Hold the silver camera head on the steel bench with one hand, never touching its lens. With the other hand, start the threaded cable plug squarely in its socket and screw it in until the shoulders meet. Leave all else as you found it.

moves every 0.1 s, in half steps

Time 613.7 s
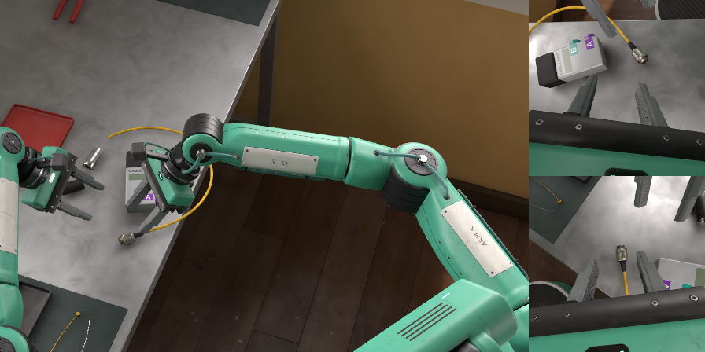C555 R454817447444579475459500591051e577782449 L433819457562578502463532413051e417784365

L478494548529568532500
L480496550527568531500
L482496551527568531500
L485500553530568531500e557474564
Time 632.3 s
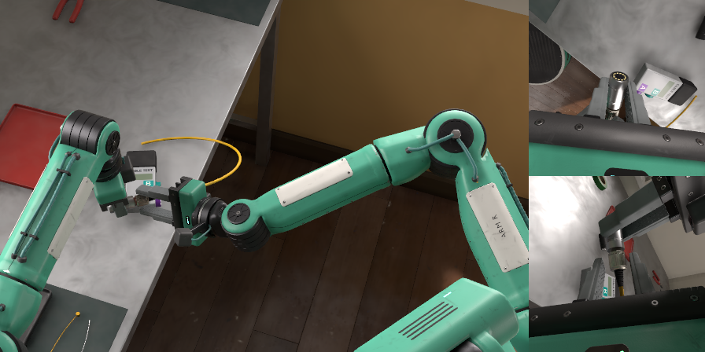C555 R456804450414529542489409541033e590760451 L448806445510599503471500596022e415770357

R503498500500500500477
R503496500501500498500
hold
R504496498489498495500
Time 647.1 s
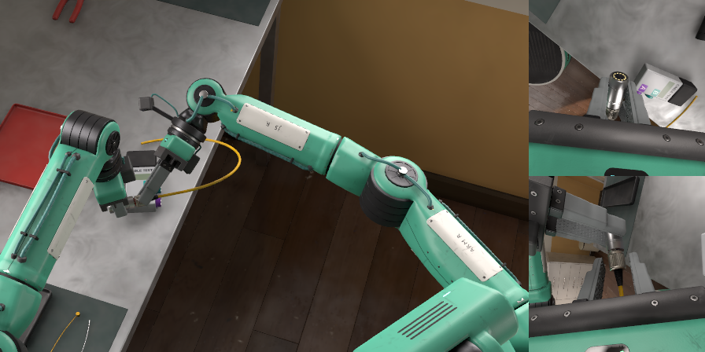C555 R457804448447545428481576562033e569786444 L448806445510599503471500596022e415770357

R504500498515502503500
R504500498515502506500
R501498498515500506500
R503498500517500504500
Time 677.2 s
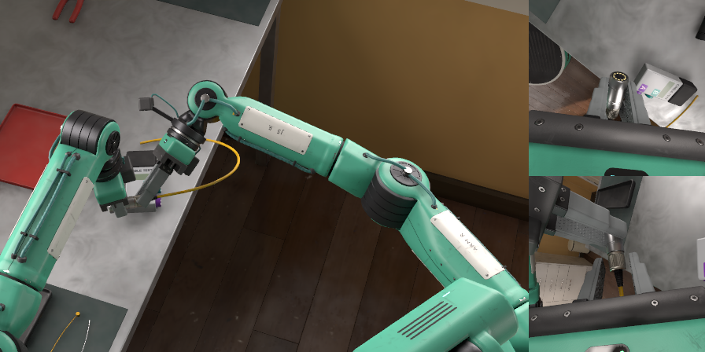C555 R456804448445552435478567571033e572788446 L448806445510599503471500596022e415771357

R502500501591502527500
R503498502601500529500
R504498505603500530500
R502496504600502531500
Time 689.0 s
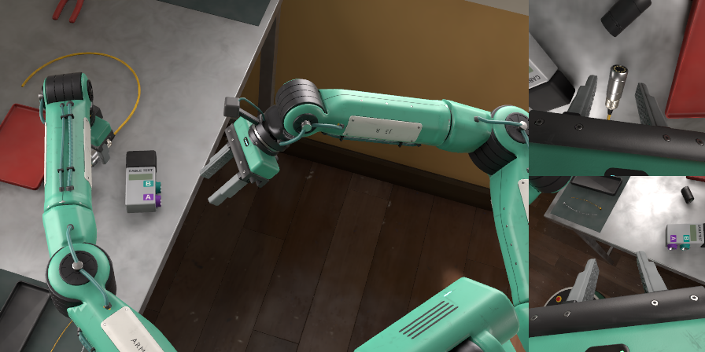C555 R487783442433570475472508596051e615767458 L427831493506599511413500550051e441780395

L519424462
L524428448
L523438446e463470455
L522454454
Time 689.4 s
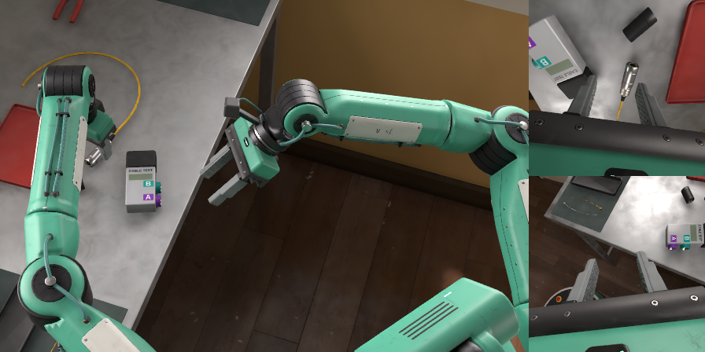C555 R487783442433570475472508596051e615767458 L431816484506599512413499550051e432773385

L517466465
L512478479
hold
hold
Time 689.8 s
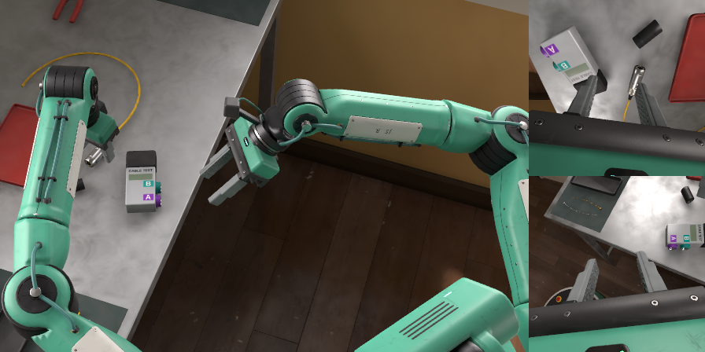C555 R487783442433570475472508596051e615767459 L433811480506599511413499550051e429771381

hold
hold
hold
hold
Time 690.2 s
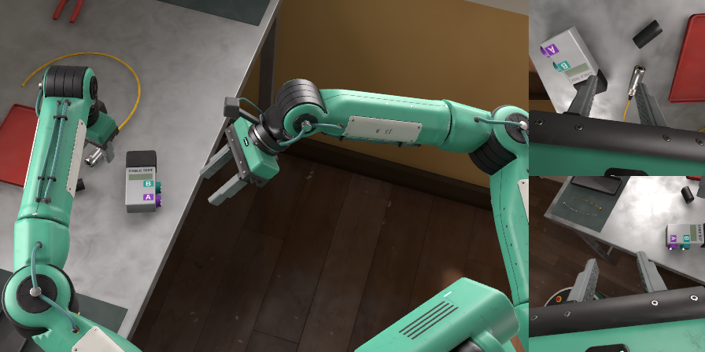C555 R487783442433570475472508596051e615767458 L433811480506599511413500550051e429771381

hold
hold
hold
hold
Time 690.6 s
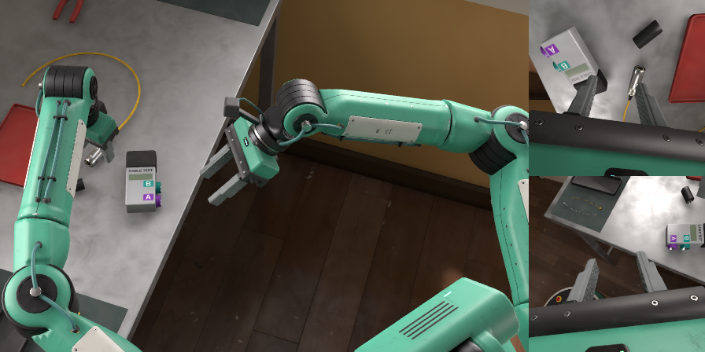C555 R487783442433570475472508596051e615767458 L433811480506599511413500550051e429771381

done
